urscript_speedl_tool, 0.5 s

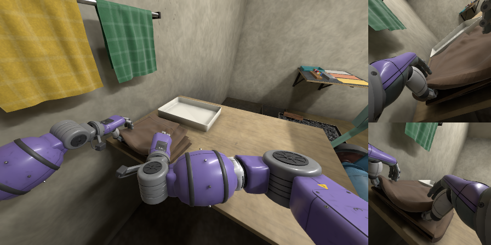R -110 359 350, -25 79 56, 19 -53 83, 45, tips 15 16 124, 21 76 125, 4 77 125, -12 76 122. L -268 363 445, 7 89 44, -37 44 -82, 46, tips 15 -16 124, 21 -77 125, 4 -77 125, -12 -77 122. Base. Head 6 34. Camera 428, 0 57 82, 100 0 0

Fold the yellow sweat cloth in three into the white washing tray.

speedl(in_tool([0.014, -0.049, -0.041, 0.00, 0.00, 0.00]), a=5) # right
rq_move(136) # right
set_thumb([0.000, 0.000, 0.000]) # right
set_index([0.000, 0.000, 0.000]) # right
set_middle([0.000, 0.000, 0.000]) # right
set_ring([0.000, 0.000, 0.000]) # right
speedl(in_tool([-0.005, 0.050, -0.036, 0.00, 0.00, 0.00]), a=5) # left
rq_move(136) # left
set_thumb([-0.001, -0.002, 0.000]) # left
set_index([0.000, 0.000, 0.000]) # left
set_middle([0.000, 0.000, 0.000]) # left
set_ring([0.000, 0.000, 0.000]) # left
set_base([0.000, 0.000, 0.000])
set_head([0.00, 0.00])
